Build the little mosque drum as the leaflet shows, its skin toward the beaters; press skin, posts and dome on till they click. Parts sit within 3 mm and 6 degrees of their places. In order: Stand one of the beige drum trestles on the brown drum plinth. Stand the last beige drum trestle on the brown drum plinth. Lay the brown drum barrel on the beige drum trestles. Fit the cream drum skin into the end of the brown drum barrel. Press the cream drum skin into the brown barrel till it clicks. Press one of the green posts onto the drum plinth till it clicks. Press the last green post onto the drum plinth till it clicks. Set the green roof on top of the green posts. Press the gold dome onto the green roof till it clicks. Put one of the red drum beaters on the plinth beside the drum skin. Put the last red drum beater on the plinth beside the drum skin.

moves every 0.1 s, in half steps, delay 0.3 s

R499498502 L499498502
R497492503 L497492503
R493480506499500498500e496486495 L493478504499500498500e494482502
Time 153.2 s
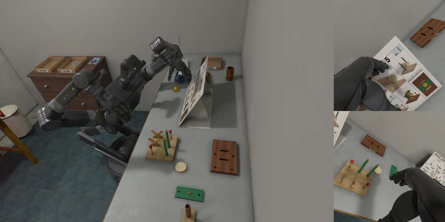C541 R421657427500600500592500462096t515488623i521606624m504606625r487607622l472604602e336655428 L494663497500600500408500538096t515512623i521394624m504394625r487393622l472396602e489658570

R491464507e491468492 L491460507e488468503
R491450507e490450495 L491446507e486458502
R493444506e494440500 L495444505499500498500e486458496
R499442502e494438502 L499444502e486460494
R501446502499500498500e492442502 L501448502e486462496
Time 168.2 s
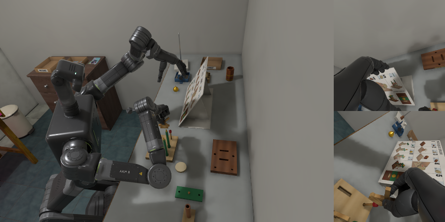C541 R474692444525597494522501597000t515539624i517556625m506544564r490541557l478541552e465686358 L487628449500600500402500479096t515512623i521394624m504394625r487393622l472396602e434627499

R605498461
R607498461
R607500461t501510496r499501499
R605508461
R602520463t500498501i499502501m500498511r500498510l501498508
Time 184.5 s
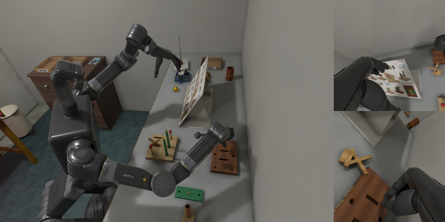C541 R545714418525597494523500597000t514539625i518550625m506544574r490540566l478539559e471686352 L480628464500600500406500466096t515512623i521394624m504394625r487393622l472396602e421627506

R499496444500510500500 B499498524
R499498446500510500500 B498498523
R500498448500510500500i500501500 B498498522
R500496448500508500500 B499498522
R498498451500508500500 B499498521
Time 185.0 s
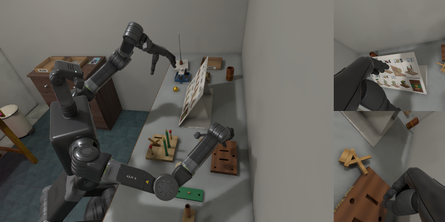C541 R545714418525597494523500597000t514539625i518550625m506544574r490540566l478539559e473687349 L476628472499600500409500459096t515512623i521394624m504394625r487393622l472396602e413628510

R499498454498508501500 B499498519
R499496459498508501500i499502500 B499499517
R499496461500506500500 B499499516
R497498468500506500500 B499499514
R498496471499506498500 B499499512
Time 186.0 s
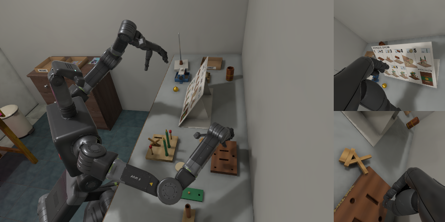C541 R545714418526596494523500597000t514539625i517550625m506544574r490540566l478539559e476687346 L467628483499600500415500448096t515512623i521394624m504394625r487393622l472396602e401628513

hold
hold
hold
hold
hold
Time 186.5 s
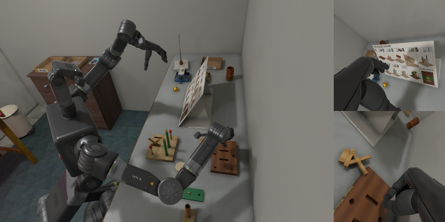C541 R545713418525597494523500597000t514539625i517550625m506544574r490540566l478539559e476687346 L467628484499600500415500447096t515512623i521394624m504394625r487393622l472396602e400628513

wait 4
R489496512500496506500t501501499i500504501
R480496524498490515500t501492500i499512502
R470496540496486524500t500483500i498520501
R464496550496482528500t500482500i498522500
R460496555496480530500
R460496555497480532500
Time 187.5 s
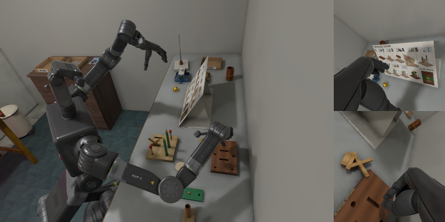C541 R543713421519598494518502598000t515535625i517555627m506544574r490540566l478539559e478687351 L467628484499600500415500447096t515512623i521394624m504394625r487393622l472396602e400628513

R461496553497482532500t500499500i499502500
R462496550496482530500
R468496540496484524500i500499500
R477496529497490518500t500501500
R485496515498494509500
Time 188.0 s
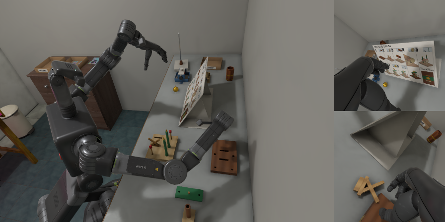C541 R532714435492599492500508600024t514520625i515574626m506544574r490540566l478539559e482683370 L467628484499600500415500447096t515512623i521394624m504394625r487393622l472396602e400628513

hold
hold
Ri500499500
R498498501
Re501492498
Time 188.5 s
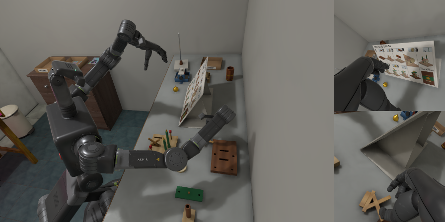C541 R528713440482598489491509599023t515521625i515573626m506544574r490540566l478539559e482681376 L467628484499600500415500447096t515512623i521394624m504394625r487393622l472396602e400627513

Re505480490
Re506472486
Re506472486
Re505470488
Re504470491
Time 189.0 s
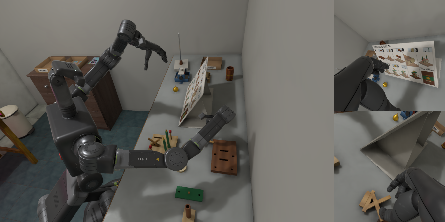C541 R528713440482598489491509599023t515521625i515573626m506544574r490540566l478539559e483677374 L467628484499600500415500447096t515512623i521394624m504394625r487393622l472396602e400627513

Re504468493
Re505470495
Re503470495
Re501470498
Re499470498
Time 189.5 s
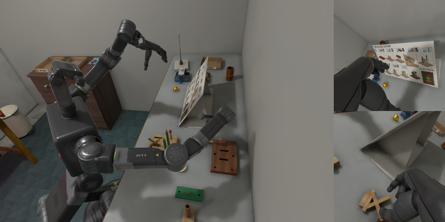C541 R528713440482598489491509599023t515521625i515573626m506544574r490540566l478539559e484670371 L467628484499600500415500447096t515512623i521394624m504394625r487393622l472396602e400628513

R498498499
hold
hold
hold
R494514500
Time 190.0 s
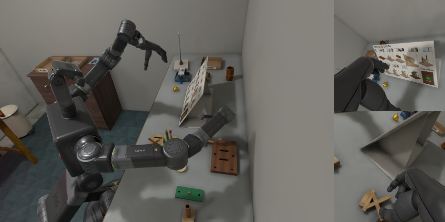C541 R528713440482598489491509599023t515521625i515573626m506544574r490540566l478539559e484664370 L467628484499600500415500447096t515512623i521394624m504394625r487393622l472396602e400628513

R489530499e498510494
R489546497499502498500
R489550497t501503500i500495500
R489548497t501505500i500493500
R491534498502500499500t500505500i499493499
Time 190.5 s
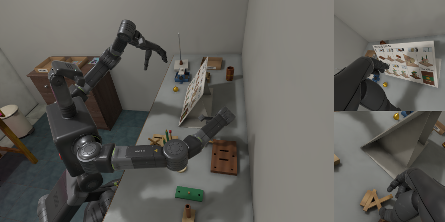C541 R527718439482598489491509599023t515521625i515573626m506544574r490540566l478539559e484666368 L467628484499600500415500447096t515512623i521394624m504394625r487393622l472396602e400627513

R494518500t500505500i500492500
Rt500505500i501493500
Rt500505500i501494500
Rt500505500i501493500
Rt500504499i500494498
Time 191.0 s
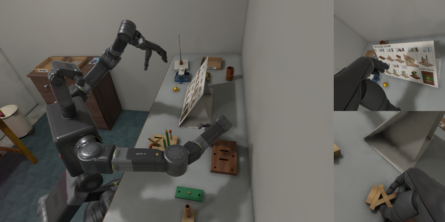C541 R526728439482598490492509599012t515527625i515563626m506544574r490540566l478539559e484670367 L467628484499600500415500447096t515512623i521394624m504394625r487393622l472396602e400627513

Rt500509497i501489496m500500497r500500498l501500498
Rt501514495i502486494r500500497
Ri502488496m500500497l501500497
Rm500500497r500500497
Rt501512497i502488496m500500497r500500497l500500498
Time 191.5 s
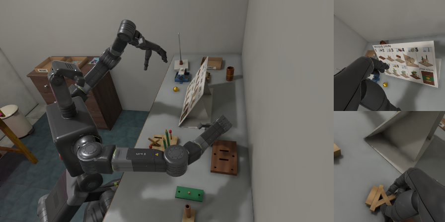C541 R526727439482598490492509599008t515529624i516559626m506544572r490540565l479539558e484670367 L467628484499600500415500447096t515512623i521394624m504394625r487393622l472396602e400627513

Rm500500497r500500497l500500498
R496496501
Rm500500497r500500497l500501498
R496496501
Rt502512497m500500497l500501498
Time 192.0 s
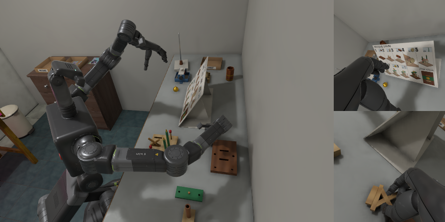C541 R526727439482598490492509599007t515530624i516559626m507544568r490540560l479539555e484670367 L467628484499600500415500447096t515512623i521394624m504394625r487393622l472396602e400627513

Rm500500497r499501498l500501498
hold
R498484501
R498462501m500501499r500502499l500501499
R498440501499500498500
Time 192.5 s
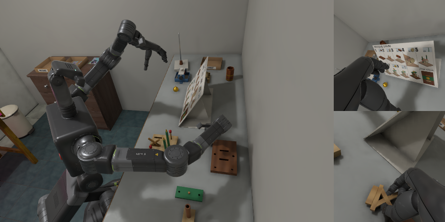C541 R526727439482598490492509599007t515530624i516559626m507544564r490541557l478541552e484670367 L467628484499600500415500447096t515512623i521394624m504394625r487393622l472396602e400627513

R498432499497502497500e500462494
R498440494494510493500
R502464487486520487500
R505486482482526482500
R507492481480528481500
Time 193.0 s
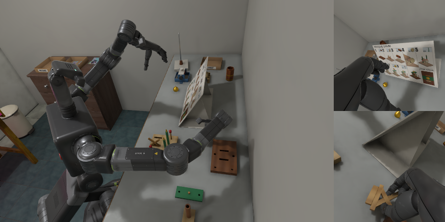C541 R526716439484598489494510599008t515530624i516559626m507545563r490543556l478542551e484663364 L467628484499600500415500447096t515512623i521394624m504394625r487393622l472396602e400627513

R505492482480528481500
R505492482480528481500
R505492482480528481500
R507492481480528481500
R507492481479528479500
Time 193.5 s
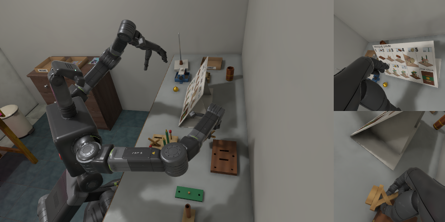C541 R528712434495597476520525595008t515530624i516559626m507545563r490543556l478542551e483656359 L467628484499600500415500447096t515512623i521394624m504394625r487393622l472396602e400627513

R507494481479528479500e499474511
R507492481480530481500e498472515
R507492481480530481500
R507492481479528479500
R507494481480528481500
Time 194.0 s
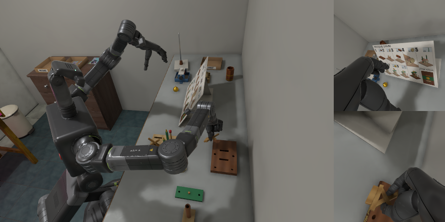C541 R531711428503591459548535580008t515530624i516559626m507545563r490543556l478542551e483650360 L467628484499600500415500447096t515512623i521394624m504394625r487393622l472396602e400628513

R509494481480528481500
R509494481480528481500
R508494483479528479500
R509496481479528479500
R509498481480528481500
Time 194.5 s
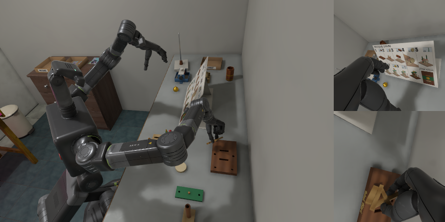C541 R534710422505581442573537558008t515530624i516559626m507545563r490543556l478542551e483646366 L467628484499600500415500447096t515512623i521394624m504394625r487393622l472396602e400627513

R509502481478530481500
R509504481477530479500
R509506481479528479500e498506551
R511508480480528481500e497516549
R511508480480528481500e498526552
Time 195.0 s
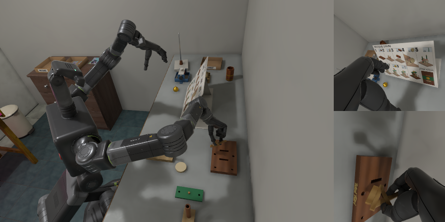C541 R537710416501569427591530529008t515530624i516559626m507545563r490543556l478542551e483647376 L467628484499600500415500447096t515512623i521394624m504394625r487393622l472396602e400627513

R509512481480528481500e496530553
R511510480479528479500
R511510480480528481500
R511510480480528481500
R508508483483522484500
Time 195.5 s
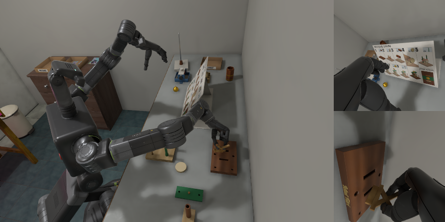C541 R540712411491555417599516500008t515530624i516559626m507545563r490543556l478542551e482653388 L467628484499600500415500447096t515512623i521394624m504394625r487393622l472396602e400628513

R505504488488514489500
R500500494494508493500
R499498496495506495500
R499498496
hold
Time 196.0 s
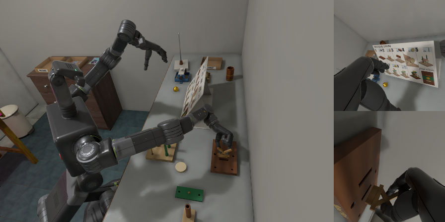C541 R542714406481545413598502480008t516530624i516559626m507545563r490543556l478542551e480661398 L467628484499600500415500447096t515512623i521394624m504394625r487393622l472396602e400627513

R498498499499500498500
hold
hold
R498496499
hold
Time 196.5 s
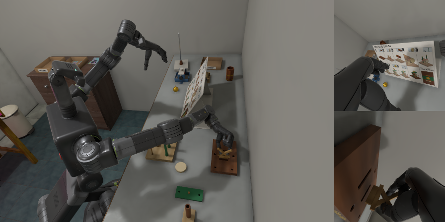C541 R542715406480544412597499477008t516530624i516559626m507545563r490543556l478542551e480663399 L467628484499600500415500447096t515512623i521394624m504394625r487393622l472396602e400627513

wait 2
R498500499498498501500
R498504499496498499500
R497506497496496499500
R497504497496496499500
R497500497498498499500
hold
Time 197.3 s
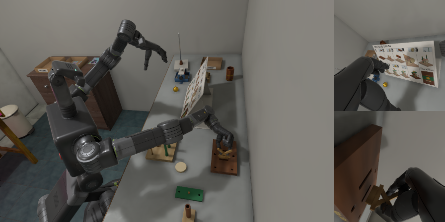C541 R543716405481542411598499479008t516530624i516559626m507545563r490543556l478542551e480663399 L467628484499600500415500447096t515512623i521394624m504394625r487393622l472396602e400628513

hold
R498504501
R496512501
R496518501
R498516501
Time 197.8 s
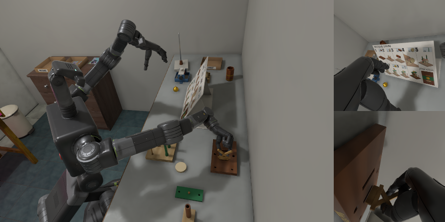C541 R543716405483541410598498480008t515530624i516559626m507545563r490543556l478542551e480664399 L467628484499600500415500447096t515512623i521394624m504394625r487393622l472396602e400627513

R496514501
hold
Rt503507498i502488496
Rt502506499i502490497
R496496499
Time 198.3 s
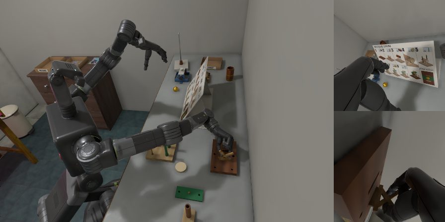C541 R543720405482541410598498480007t515531624i516560626m507545563r490543556l478542551e479667400 L467628484499600500415500447096t515512623i521394624m504394625r487393622l472396602e400628513

Rt501508498
hold
Rt500504499i500495499
Rt500499500i500499500
Ri500501500
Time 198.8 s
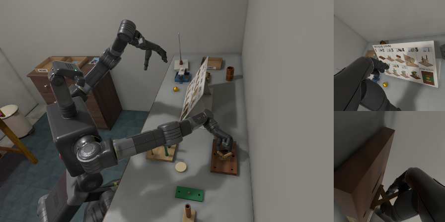C541 R543720405483541410598498480008t516530624i516559626m507545563r490543556l478542551e479667400 L467628484499600500415500447096t515512623i521394624m504394625r487393622l472396602e400627513

Rt500498500i500501499
Rt500498500i500502499
Rt500497500i500503500
Rt500492500i500511500m500499504r500500503l500498503
Rt499494500i499510500r500499504l500499503
